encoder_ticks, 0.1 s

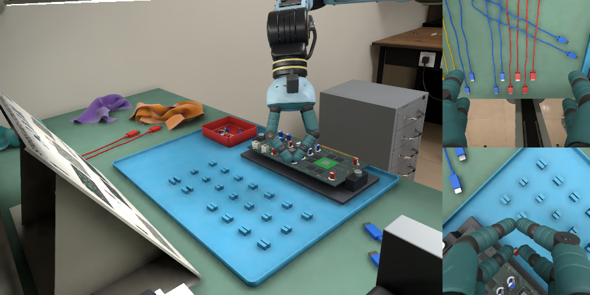R joints 92 73 -101 114 -91 56 -98, 488 -248 91, 29 31 -90, 74 -68 1, 0, tips 19 -8 130, 19 7 131, -19 10 131, -19 -11 131. L joints 96 27 -73 87 -85 110 -29, 489 103 267, 0 0 -100, 0 -100 0, 112, tips 19 66 131, 19 -66 131, -19 -66 131, -19 66 131. Torso joints 655. Base. Camera 890 140 381, -50 -75 -43, -81 58 -9
3091,2883,896,3346,1015,2682,938,0,19,-8,130,19,7,131,-19,10,131,-19,-11,131,3145,2360,1219,3034,1079,3303,1717,112,19,66,131,19,-66,131,-19,-66,131,-19,66,131,655,0,0,2048

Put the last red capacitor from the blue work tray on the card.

3083,3076,898,3458,1035,2702,842,0,19,-7,131,19,7,130,-19,7,130,-19,-8,131,3145,2360,1218,3034,1079,3303,1717,112,19,66,131,19,-66,131,-19,-66,131,-19,66,131,655,0,0,2048
